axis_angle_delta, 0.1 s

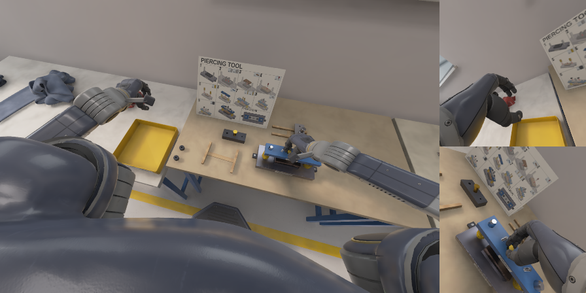R 435 -208 125, 3 -3 -100, 93 36 1, 6, tips 15 36 124, 24 56 126, 6 59 125, -10 43 56, -22 42 50. L 437 397 273, 33 11 -94, -89 -30 -34, 43, tips 15 -18 124, 24 -75 126, 6 -75 126, -10 -40 66, -21 -39 59. Base. Head 14 62. Camera 95 16 693, 45 11 -88, 24 -97 0

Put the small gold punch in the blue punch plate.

right position: 0.0 0.0 0.0; gripper: 0.0; thumb: 0.0 0.4 -0.1; index: -0.1 -0.1 0.0; middle: 0.0 -0.3 -0.1; ring: 0.0 -0.1 0.0; little: 0.1 0.0 0.0
left position: 0.0 0.0 0.0; gripper: 4.3; thumb: 0.0 0.1 0.0; index: 0.0 0.0 0.0; middle: 0.0 0.0 0.0; ring: 0.0 0.0 0.0; little: 0.0 0.0 0.0
base: 0.0 0.0 0.0
head: 0.0 -0.1
